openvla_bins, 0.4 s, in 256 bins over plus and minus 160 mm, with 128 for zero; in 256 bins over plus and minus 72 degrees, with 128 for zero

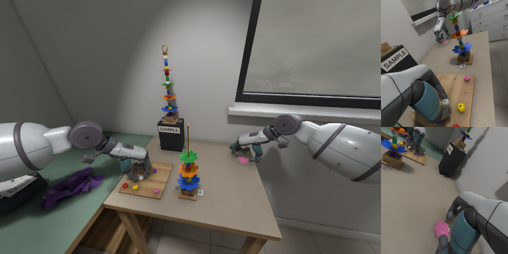R 268 157 639, 0 87 50, -82 -28 49, 28, tips 24 25 133, 24 92 135, 9 54 93. L -210 205 534, 7 92 39, -86 25 -44, 7, tips 22 -38 153, 24 -77 155, 9 -54 92. Base. Head 10 30. Camera 1272, 0 -87 -50

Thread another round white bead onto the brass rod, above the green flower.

128 128 128 128 128 128 60 128 128 128 128 128 128 128 128 128 128 128 128 128 128 128 0 128 124 127 128 132 127 128 128 126 128 128 128 128 128
